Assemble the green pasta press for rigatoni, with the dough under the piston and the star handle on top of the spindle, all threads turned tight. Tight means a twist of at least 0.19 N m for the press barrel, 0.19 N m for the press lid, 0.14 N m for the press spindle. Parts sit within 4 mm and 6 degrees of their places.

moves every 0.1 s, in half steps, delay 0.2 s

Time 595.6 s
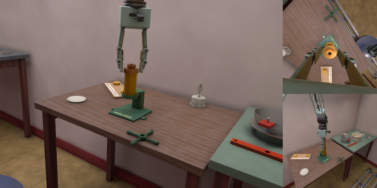C518 R491556506500600500402500481073e427372501

R500500500500420500500
R500500500500424500500
R500500500500436500500
R500500500500454500480
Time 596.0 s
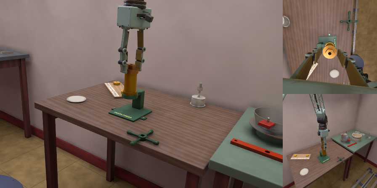C518 R491556506500600500437500422073e427372501

R500500500500476500500
hold
hold
R500500500
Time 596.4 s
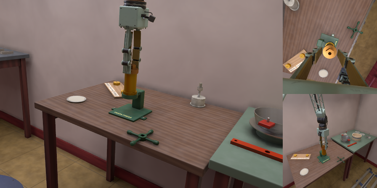C518 R491556506500600500462500407068e427372501

hold
R500500500500510500500
R500500500500532500500
R500500500500556500500
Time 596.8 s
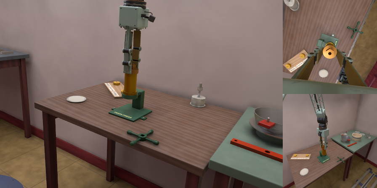C518 R491556506500600500461500408061e427372501

R500500500500572500500
R500500500500576500500
R500500500500578500500
R500500500500580500500
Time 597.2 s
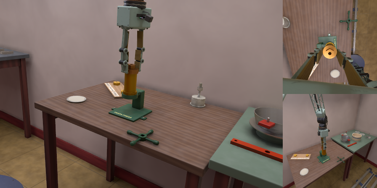C518 R491556506500600500425500434061e427372501

R500500500500580500500
R500500500500580500500
R500500500500578500500
R500500500500578500500
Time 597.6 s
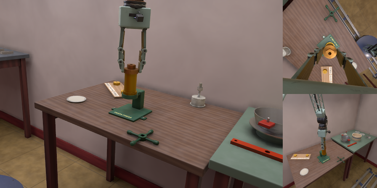C518 R491556506500600500401500489061e427372501

R500500500500580500500
R500500500500580500500
R500500500500580500500
R500500500500582500500
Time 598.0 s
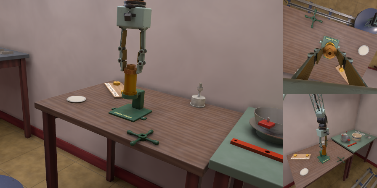C518 R491556506500600500412500548061e427372502

R500500500500572500500
R503500501502560499512
R500500500500538500500
R499500498502518499500
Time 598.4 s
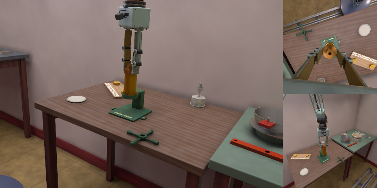C518 R491556506500600499450501587062e427372502

R500500500
hold
hold
hold
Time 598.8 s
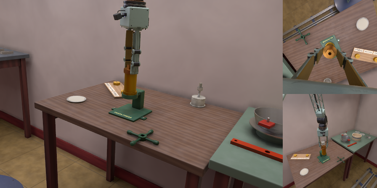C518 R491556506501600500461500592063e427372502

hold
hold
hold
R500478500
R500454500
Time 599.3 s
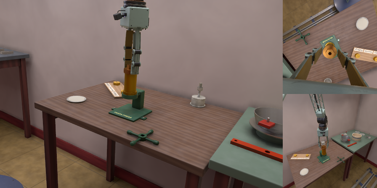C518 R491556506500600500462500592074e427372501

R503438503500496500500
R514440507499488503476
R537456518499464503500
R559474528499440503500
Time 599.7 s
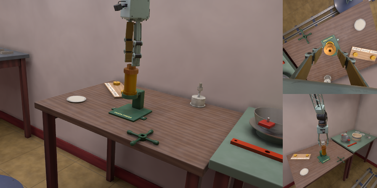C518 R491548507501600500461500592074e422367501

R571492536497426503500
R575500539498422501500
R572504538498420501500
R571506536499420498500
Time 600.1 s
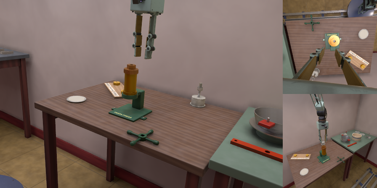C518 R503541512499600499428500570050e424369505

R572510538499422498500
R572510538499422498500
R574512537498422496500
R571514536498422496500
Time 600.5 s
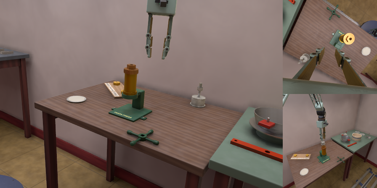C518 R520542521498600496400498509050e432379510

R569514537500422496500
R572518538499422494500
R571520536499422494500
R571520536499422494500
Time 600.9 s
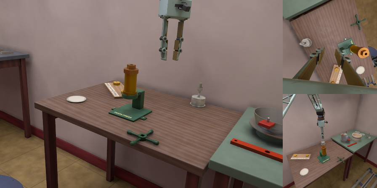C518 R536545529500600495413498451050e440390516

R571522536501422493500
R569522537502422495500
R568524535502424495500
R568528533501426493500
